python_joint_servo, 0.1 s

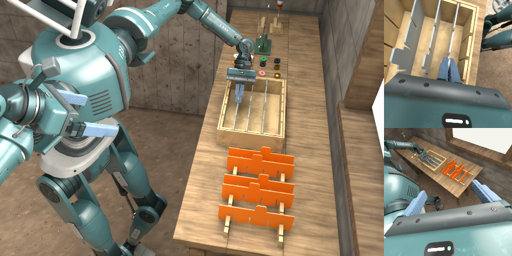R joints 58 78 7 123 -45 91 -1, 273 -244 541, 36 73 -58, 90 -43 1, 110. L joints 80 92 -114 84 -43 61 -107, 334 478 88, 15 -58 -80, -97 -25 0, 3. Torso joints 450. Base. Camera 694 -680 1031, -32 67 -67, 90 44 0
right.servo_j([1.009, 1.356, 0.128, 2.147, -0.789, 1.584, -0.021])
right.gripper.move(0.110)
left.servo_j([1.405, 1.605, -1.985, 1.471, -0.746, 1.062, -1.874])
left.gripper.move(0.003)
torso.move(0.450)
base.move(0.000, 0.000, 0.000)

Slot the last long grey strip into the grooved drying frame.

right.servo_j([1.012, 1.356, 0.124, 2.147, -0.788, 1.583, -0.021])
left.servo_j([1.404, 1.604, -1.986, 1.470, -0.745, 1.060, -1.877])
left.gripper.move(0.026)
